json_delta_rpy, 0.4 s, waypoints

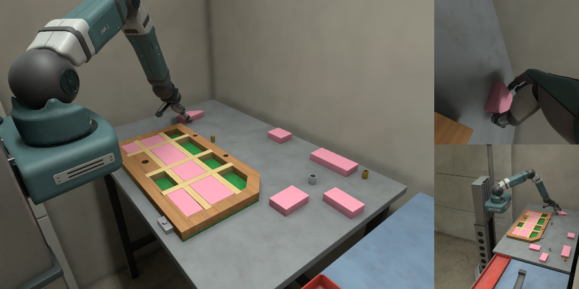R 625 365 22, 57 -18 -80, 30 95 0, 39, tips 15 10 124, 15 85 125, 6 44 69. Base. Camera -65 -625 524, 58 66 -48, 74 -67 -5

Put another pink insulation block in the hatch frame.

{"arm": {"position": {"x": 0.7, "y": -0.3, "z": 0.1}, "rotation": {"roll": 4.0, "pitch": 6.3, "yaw": -6.1}, "grip": 0.26, "thumb": {"thumb_x": 0.2, "thumb_y": 5.4, "thumb_z": -0.1}, "index": {"index_x": 0.5, "index_y": -5.7, "index_z": 0.0}, "middle": {"middle_x": 0.0, "middle_y": 0.0, "middle_z": -2.0}}}
